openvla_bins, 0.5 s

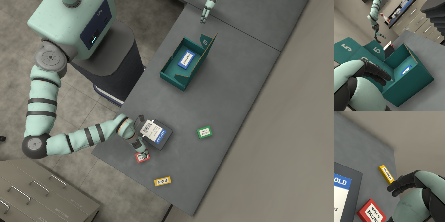R -115 163 945, 0 16 99, 47 87 -14, 70, tips 13 -2 105, 18 81 105, 4 81 105. L 197 -489 1041, -13 43 89, 38 -81 45, 70, tips 13 2 104, 17 -80 105, 4 -81 105. Base. Camera 1888, 0 -16 -99

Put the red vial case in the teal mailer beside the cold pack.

119 176 174 128 131 150 223 128 128 128 128 128 128 128 128 128 128 128 128 128 128 128 220 128 128 128 128 128 128 128 128 128 128 128 128
